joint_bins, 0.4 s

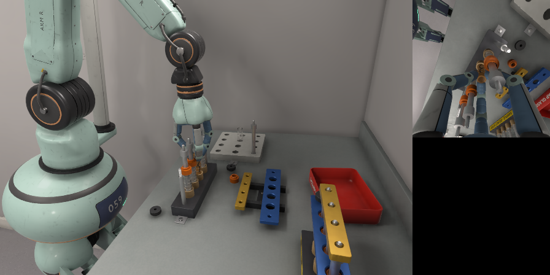R joints -4 1 132 -1 38 6, 311 23 100, 0 0 -100, 100 -2 0, 14, tips 0 -15 146, 14 8 146, -12 7 146. Torso joints 255. Base. Camera 511 -525 406, -27 87 -41, 96 26 -7

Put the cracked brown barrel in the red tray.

128 117 116 128 150 128 0 128 127 128 128 128 128 127 129 128 128 128 128 128
